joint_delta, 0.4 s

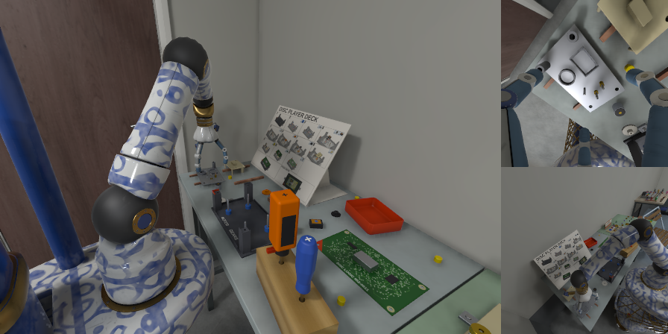R joints -21 34 35 89 -20 63 147, 413 356 73, 0 1 -100, 6 -100 -1, 122, tips 0 -69 147, 60 34 147, -60 35 147. Torso joints 467. Base. Camera 15 -443 437, 56 73 -40, 79 -61 0

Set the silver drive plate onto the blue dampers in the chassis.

R462525466463508503605501t500501500i500500500m500500500 B500500500
